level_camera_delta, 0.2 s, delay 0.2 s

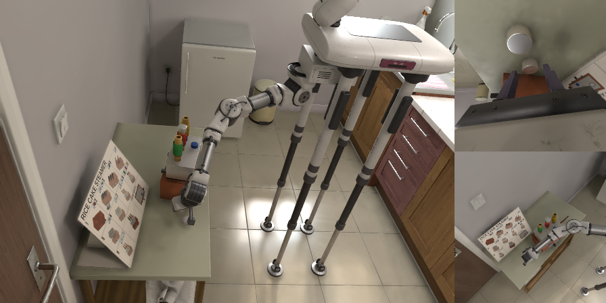R -55 1076 956, -23 87 44, -89 0 -45, 52. Base. Camera 1113, 8 62 78, 99 -12 0

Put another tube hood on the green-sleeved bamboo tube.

R495519510500500500480 B500500500
